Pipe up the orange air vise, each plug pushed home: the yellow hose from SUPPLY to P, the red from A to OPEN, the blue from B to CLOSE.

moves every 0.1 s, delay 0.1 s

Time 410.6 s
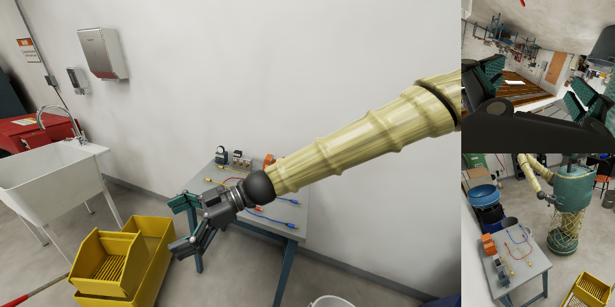C528 R467584319408526470532505405112e606492300 E515528

hold
B500500503
B502500512
B504500524
R499501501 B505500535
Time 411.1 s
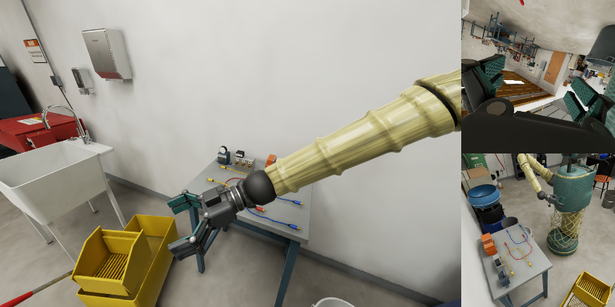C528 R467584319408526470532505405112e607492299 E515528

B506500545
R498500499 B508500555
B509501563
B510501569
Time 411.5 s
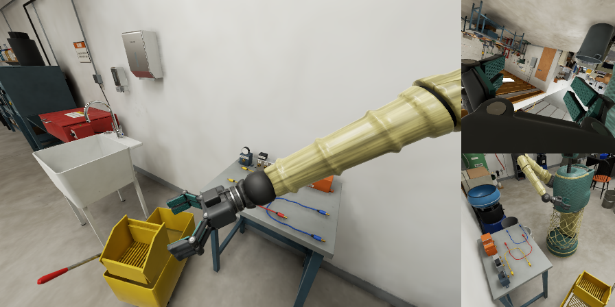C528 R467584319408526470532505405112e608492297 E515528

B511501572
B511501576
B511501577
B512501577
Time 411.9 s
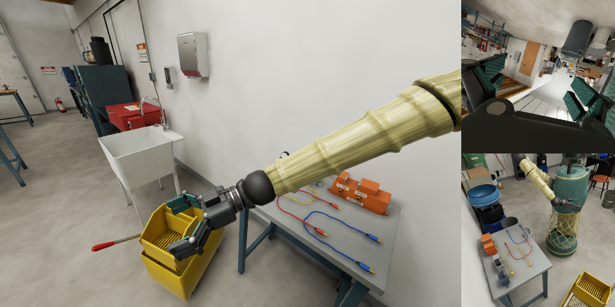C528 R467584319408526470532505405112e608492296 E515528

B511501574
B510501570
B509501563
B508501555
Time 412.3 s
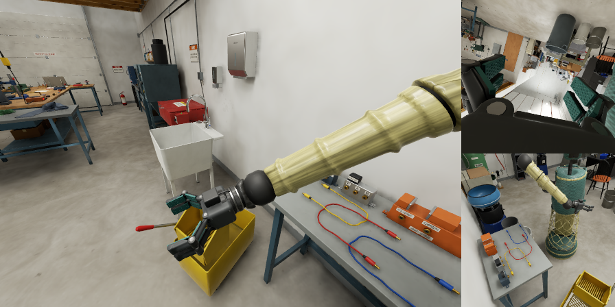C528 R467584319408526470532505405112e608492296 E515528

B507500546
B506500536
B504500525
R501499500 B502500513
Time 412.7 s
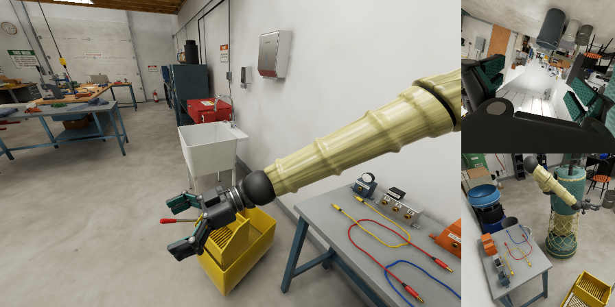C528 R467584319408526470532505405112e607492298 E515528

hold
hold
hold
hold
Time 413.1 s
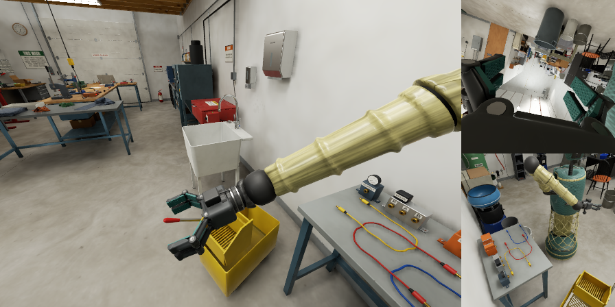C528 R467584319408526470532505405112e606492300 E515528

E498500
E483503
E455509
E421516
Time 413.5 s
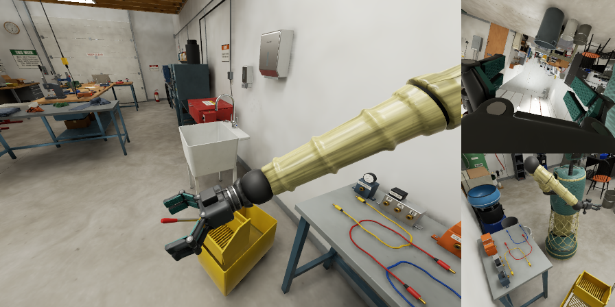C528 R464583318409526467536505407112e603492303 E513529

E391522
E370525
E364526
E373525
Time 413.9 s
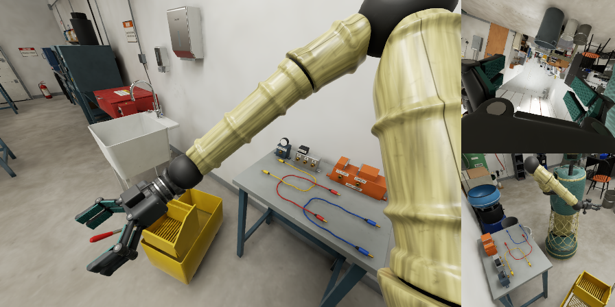C534 R428582292434526430574505433112e559490342 E486534

E396521
E431514
hold
hold
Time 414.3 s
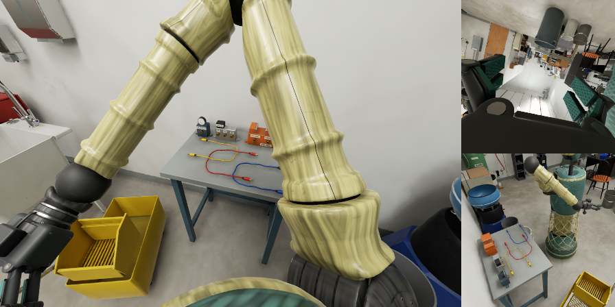C538 R408580257469526409595505469112e507488356 E462539

hold
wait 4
R500500500
R499500502501500501500
R498501505502499503500
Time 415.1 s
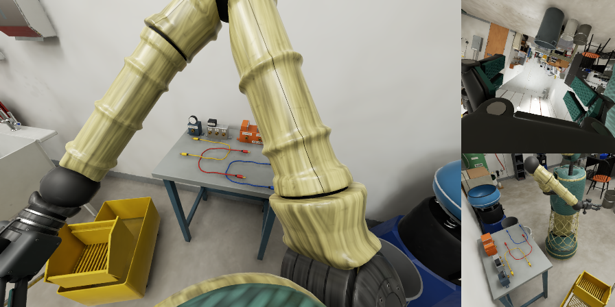C539 R408580254472526408596505472112e503488356 E460539

R497501508503498504500
R496502512503498505500e504504505
R495503515505498507500e506506508
R494504520506497509500e507505508
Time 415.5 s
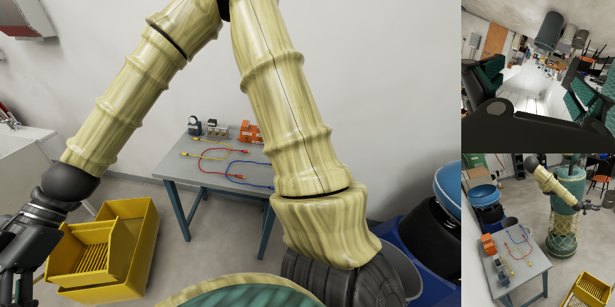C539 R406580258472528408596511475112e504488357 E460539

R494505523507497510500e507504507
R493507527509497511500e508504507
R492508532510496513500e509504508
R492509536511495513500e510506509
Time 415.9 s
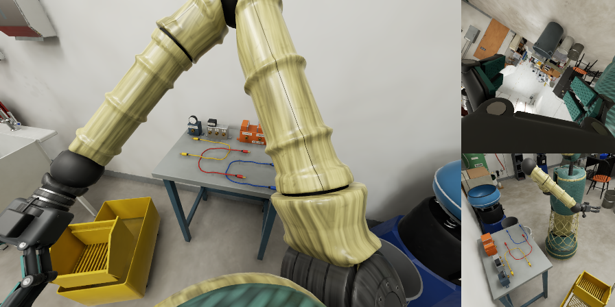C539 R404583268472534410594528481112e508491361 E460539

R491511540513495513500e511507509
R491512545515495514500e512507510
R492514549516494515500e513507510
R493516554516494515500e513507510
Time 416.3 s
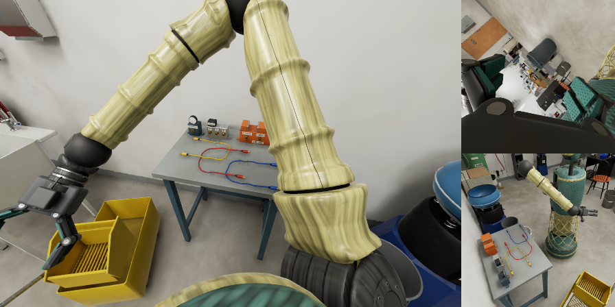C539 R400587286470545416587550496112e512494366 E460539

R494518559518494514500e514508510
R495518563519494513500e515508510
R497519566520494512500e515508510
R500520572522493512500e516509510
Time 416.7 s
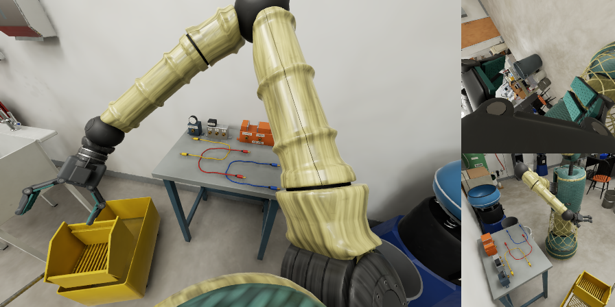C539 R398595311467558426573566519112e519498371 E460539

R502521575523493511500e516509509
R505522579523493509500e516510509
R508521580524493507500e516509509
R512521583524493506500e516509508
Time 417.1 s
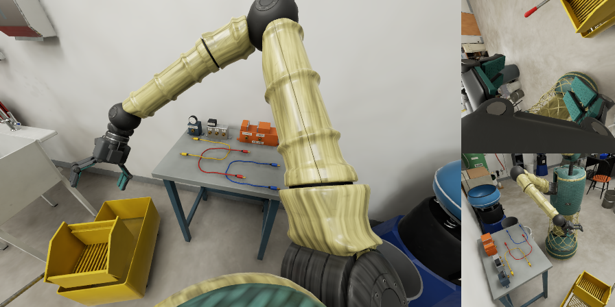C539 R399604344463574444558566548112e526504376 E460539

R515520583524493505500e516509507
R518519584524493503500e516510507
R522517583524493501500e516509507
R525515582523493500500e515508506
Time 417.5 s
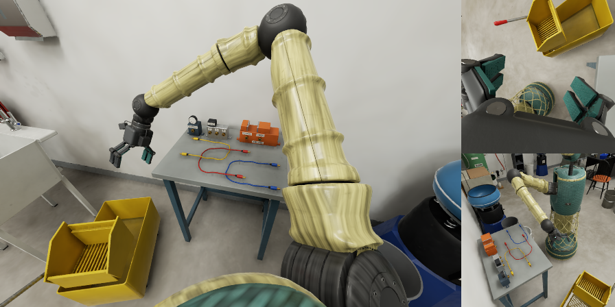C539 R406613381462587468546548574112e534509380 E460539

R528513578522494499500e514508505
R530512576522494497500e514508504
R532511572521494496500e513508504
R533509567519495495500e512507504
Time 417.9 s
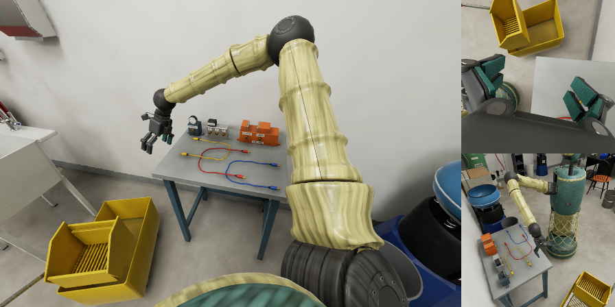C539 R418620416465594494538520590112e541514383 E460539

R533507561517496494500e511506503
R533505557517496494500e510506503
R532504552515496494500e510506502
R530503546513496494500e508505502
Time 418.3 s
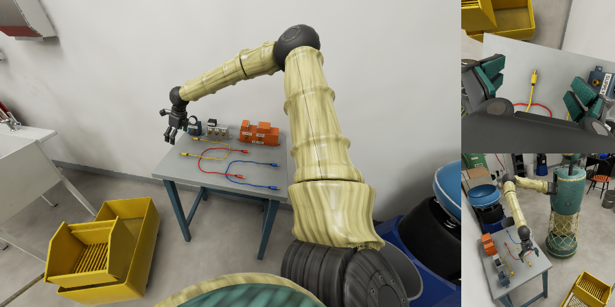C539 R433624444472595515531493595112e547519385 E460539

R527502539512497494500e507504502
R523500533510498495500e506503501
R520500527508498495500e505503501
R517500521507498496500e504503501
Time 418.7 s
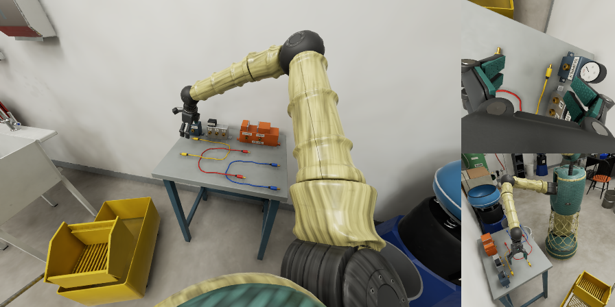C539 R445625462479593530524475594112e551521386 E460539

R512500515505499497500e503501500
R508500509503500498500e501501500
R503499504
hold
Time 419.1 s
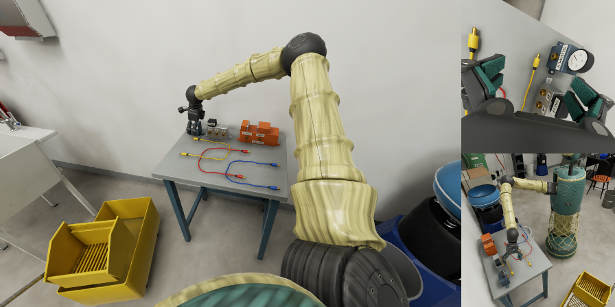C539 R451625470483591536521467592112e552522387 E460539

hold
hold
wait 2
R499499498
hold
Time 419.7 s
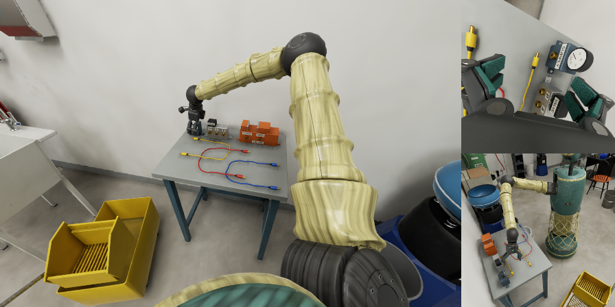C539 R451625470483591537521467592112e552522387 E460539

hold
hold
R499499500500500500460
R499499500500500500460
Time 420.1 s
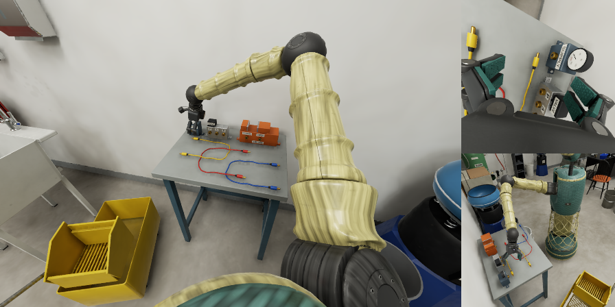C539 R451625470483591537521467592112e552522387 E460539

R500499499500500500460
R500500499500500500469
hold
hold
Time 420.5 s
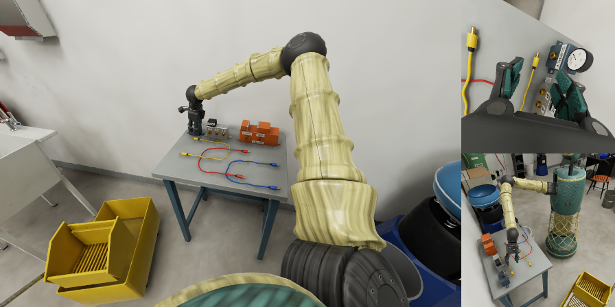C539 R451625470483591537521467592055e552522387 E460539

R500502500499500499472
R500507502497500498500
R500515506493500498500
R500524509488501497500
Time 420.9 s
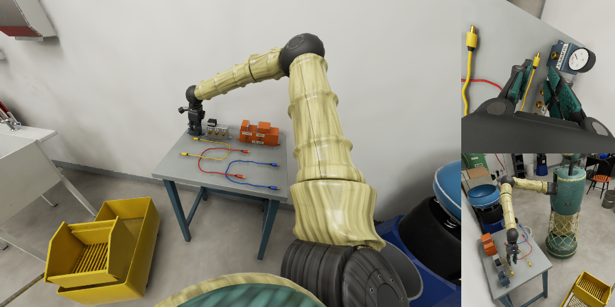C539 R451626470484592535520469593027e551523388 E460539

R500530512485501495500
R500533514484501494500e471539515
R499533512485502495500e471540513
R501532509488502496500e473536510
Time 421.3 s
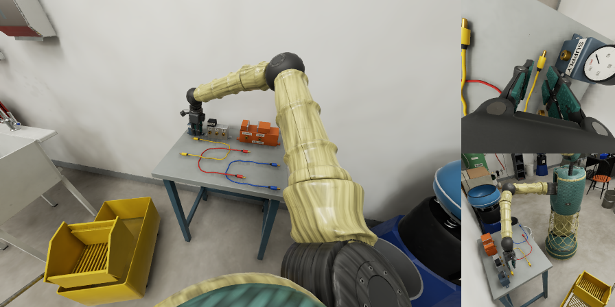C539 R451638475491599515520487597028e541537393 E460539

R500527506492501497500
R500521502
R500513500
R500505499
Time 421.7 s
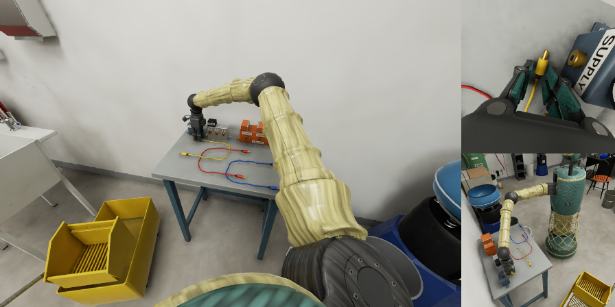C539 R452651478495600501522500598028e532550396 E460539

hold
hold
R500502499500500500472
hold
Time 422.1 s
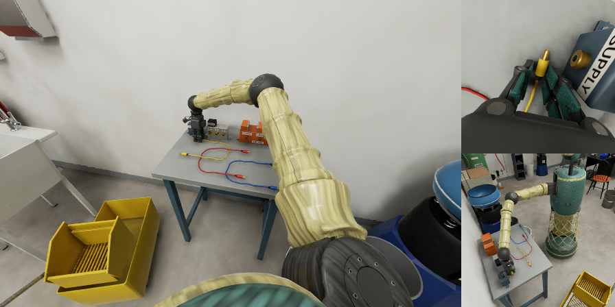C539 R452652478496600501522500598028e532550396 E460539

hold
hold
hold
hold
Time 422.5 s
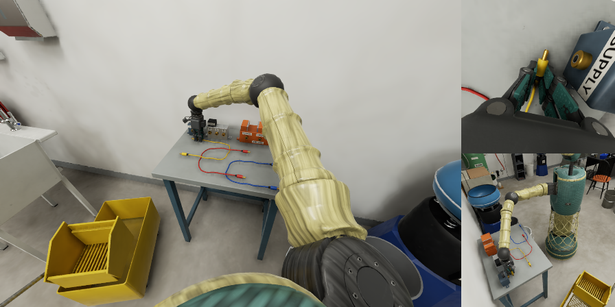C539 R451652478495600501522500598015e532550396 E460539

R500493500
R500485499501501500500
R498480495504506502500
R496480492507512504500
R494482491508514505500e515476494
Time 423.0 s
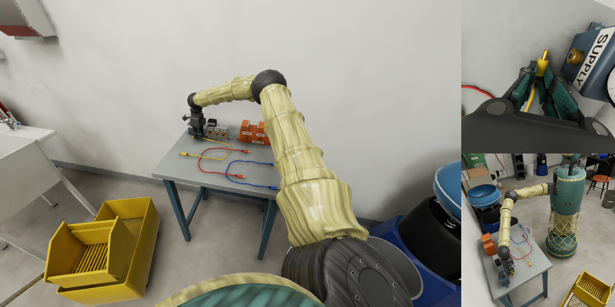C539 R451647477494600504526498597015e534545395 E460539

R494485491508515505500e513477494
R495488491508516505500e510477493
R494487491508516506500e507475491
R494488490506515507500
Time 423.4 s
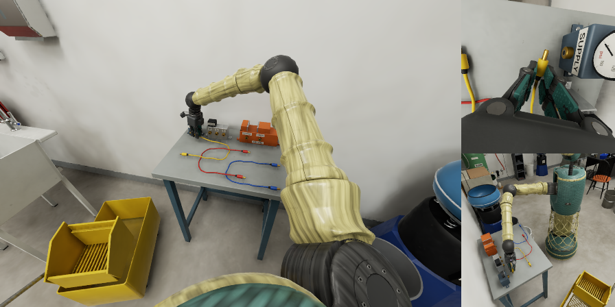C539 R449641474489598518548489587015e540535392 E460539

R494489489505516507500
R494491489504517507500
R493492490503516507500
R493493489502516508500
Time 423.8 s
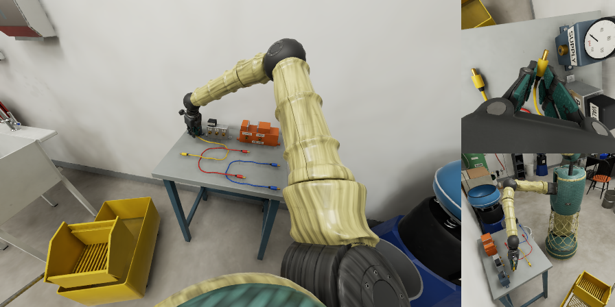C539 R446637470485594530569488572015e540525388 E460539

R494494489501517508500e494484492
R493495489499517508500e493486493
R493497488498517508500e491487493
R493499489497517507500e491489494
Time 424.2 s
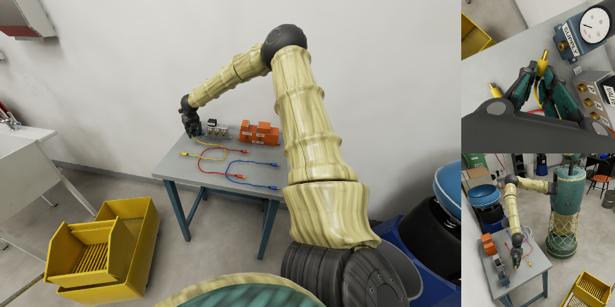C539 R443634465482592535585497552015e537517385 E460539

R494500489496517506500e491492495
R494500491495517506500e491494496
R495501492494517505500e492498498
R495502493493516503500e492502501
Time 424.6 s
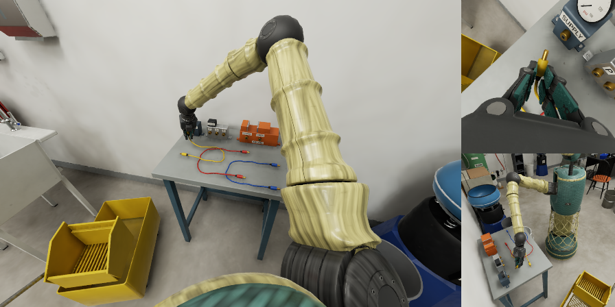C539 R441634461482592535596508528015e533513382 E460539

R495504495491516501500
R496507498489515499500
R497509500488514498500
R498509501488513496500
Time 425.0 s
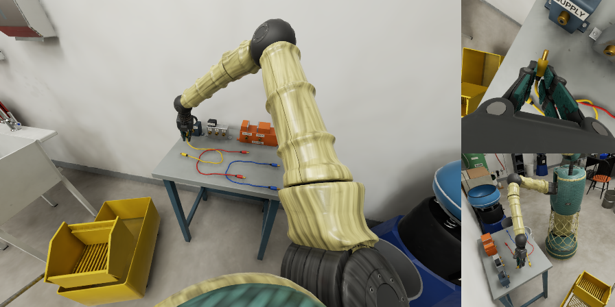C539 R439636459488596526599512503015e528516384 E460539

R499509503488512495500
R500508507489511494500
R501508511490509495500
R502506515494505497500
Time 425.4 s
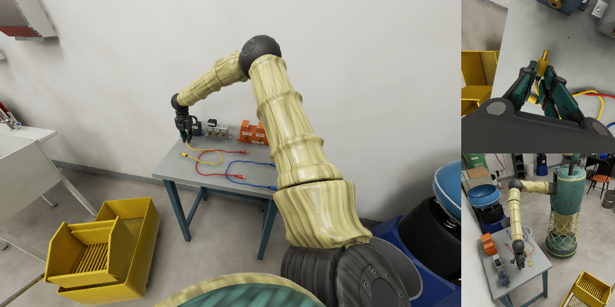C539 R439640461498599510598503483015e521525387 E460539

R503503516
R502500510
hold
hold
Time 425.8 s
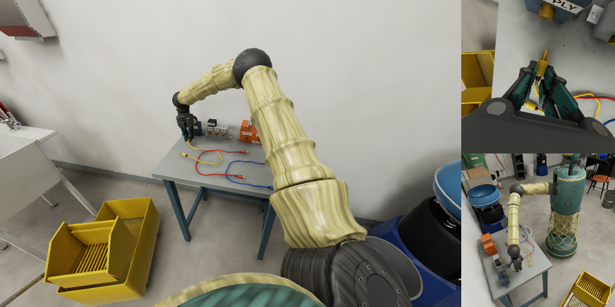C539 R440642466501600504598500478015e518531389 E460539

hold
R498500506499501500500e499509503
R496500512
R495501516498502500500
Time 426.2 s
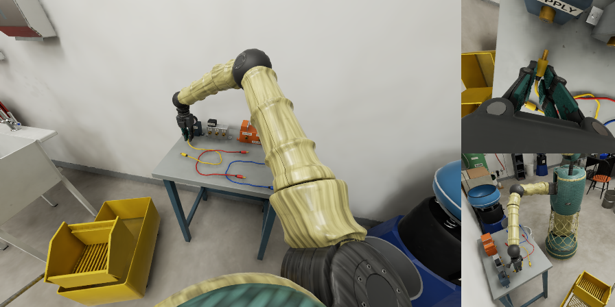C539 R439642468501600504598500478015e517533390 E460539

R495501517
R497500514499501501500
R500499512
R503499511
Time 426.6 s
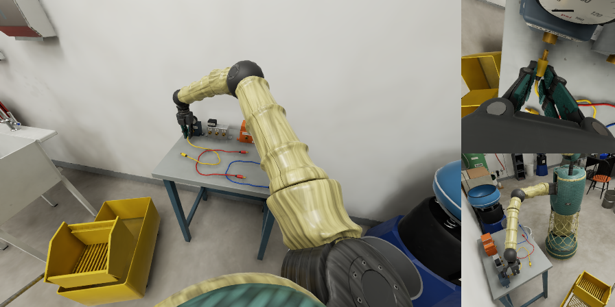C539 R438643474501600501597500476015e513540391 E460539

R502500509
R501500505
hold
hold
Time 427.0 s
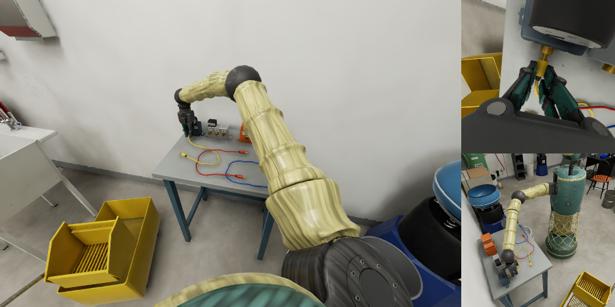C539 R438643478500600501597500476015e512543392 E460539

hold
R502499507
R503499512
R503500513
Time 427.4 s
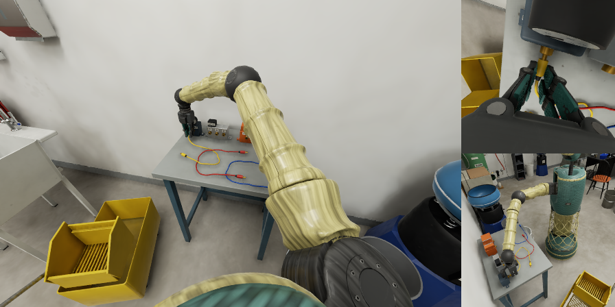C539 R438643479500600501597500476015e511544392 E460539

R503500514
R503500515
R503500516
hold
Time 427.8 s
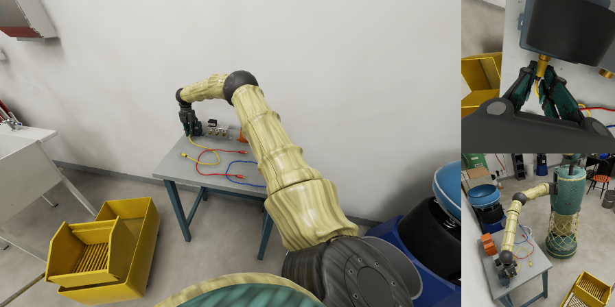C539 R439643481501600499597499476015e510547393 E460539

hold
R502499508
R501499504
R500499501
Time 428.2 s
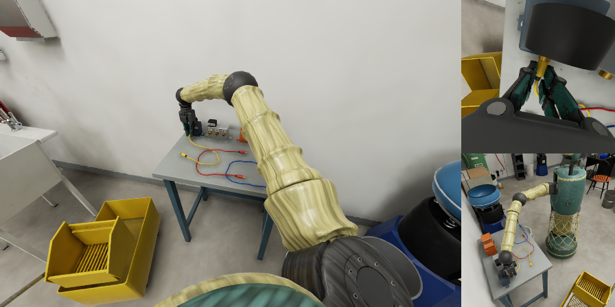C539 R439643481500600499597499476015e510547393 E460539

R500499499
hold
R499499498
hold
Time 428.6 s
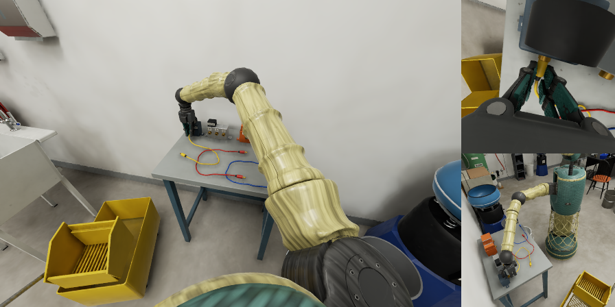C539 R439643480500600501597500476015e511545392 E460539

hold
R499498498500500499515
hold
hold
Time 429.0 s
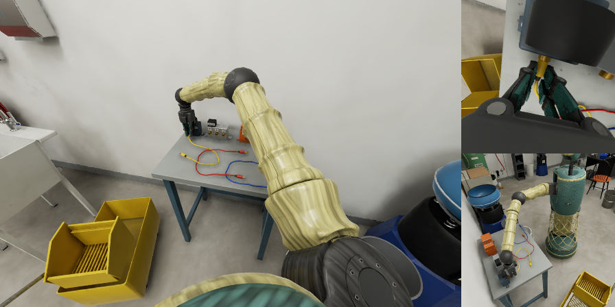C539 R438643480501600501597500476015e510544391 E460539

R500499499
R501496499
R501488497
R499480491502498501503e513482497
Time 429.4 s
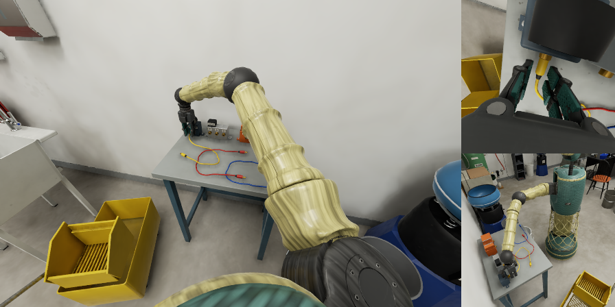C539 R438642480501600501597499476030e510544391 E460539

R498474482504495502500
R499478478506491503505
R500486479508488504500
R500493480509486504505
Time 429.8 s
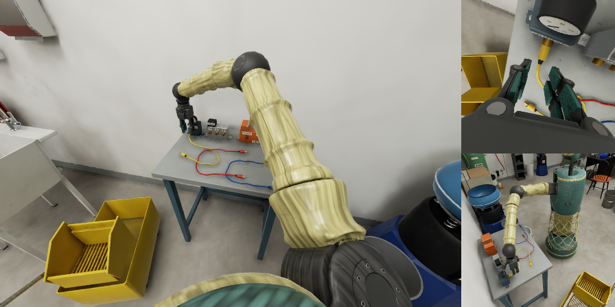C539 R438633474498600507599503484038e518532389 E460539

R501495481510486503500
R501495480510485503505
R500495478510485502500e521479492
R501497478510485501503
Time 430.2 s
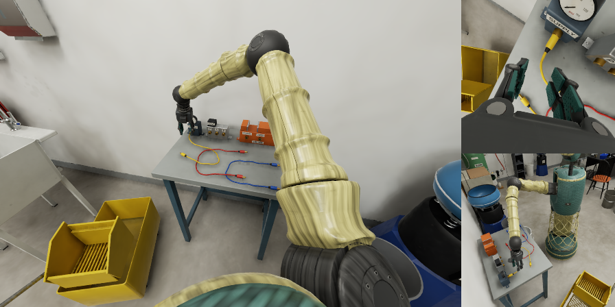C539 R438630465490597521599509506049e528520385 E460539

R501499478509485500500
R501501477507484498503
R501502476506483497500
R502505476505483496500
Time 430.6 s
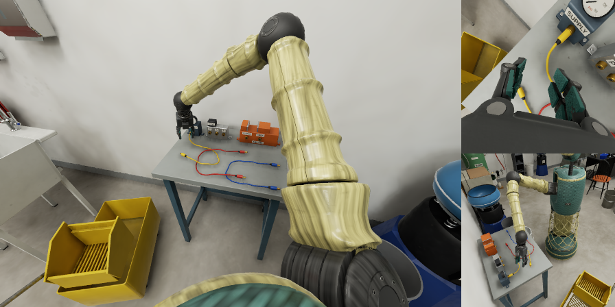C539 R439630456484594531595507531055e534512381 E460539

R502507475503483495500e506495497
R502509475501484494500e507500500
R502510476500484493500e506503502
R501511476499483493500
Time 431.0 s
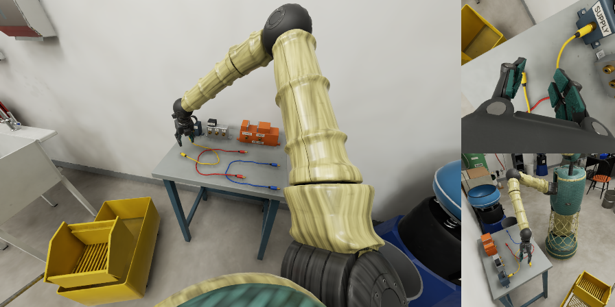C539 R440633445482593532584498554055e536508380 E460539

R501511477499484494500
R502509480499487495500
R502506486499491496500
R501504491499494497500
